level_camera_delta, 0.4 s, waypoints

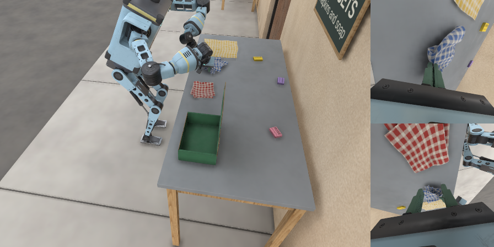R 118 840 1297, 9 86 50, -98 0 17, 44. L 136 921 1523, 63 77 -11, 76 -64 -12, 2. Base. Camera 973, 0 71 70, 100 0 0

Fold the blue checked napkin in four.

R500500501500500500500 L478516504500500498502 B500499500
